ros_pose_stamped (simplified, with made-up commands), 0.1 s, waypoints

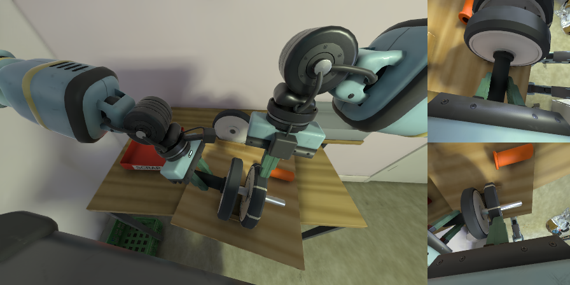R 411 -62 889, -20 2 -98, -8 -100 0, 0. L 403 73 807, -4 -48 -88, -100 9 0, 31. Base. Head 12 49. Camera 233 16 1161, 65 13 -75, 20 -98 0
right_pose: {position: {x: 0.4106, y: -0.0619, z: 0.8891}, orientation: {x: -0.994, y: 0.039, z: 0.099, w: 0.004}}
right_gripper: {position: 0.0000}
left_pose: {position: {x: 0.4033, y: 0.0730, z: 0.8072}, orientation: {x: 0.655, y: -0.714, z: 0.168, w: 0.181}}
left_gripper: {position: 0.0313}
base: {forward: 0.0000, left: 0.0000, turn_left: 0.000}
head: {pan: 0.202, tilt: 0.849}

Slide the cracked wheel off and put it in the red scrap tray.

right_pose: {position: {x: 0.4099, y: -0.0629, z: 0.8859}, orientation: {x: -0.994, y: 0.043, z: 0.101, w: 0.004}}
left_pose: {position: {x: 0.4031, y: 0.0729, z: 0.8085}, orientation: {x: 0.654, y: -0.713, z: 0.170, w: 0.184}}
left_gripper: {position: 0.0000}
base: {forward: 0.0000, left: -0.0007, turn_left: 0.000}
head: {pan: 0.199, tilt: 0.849}
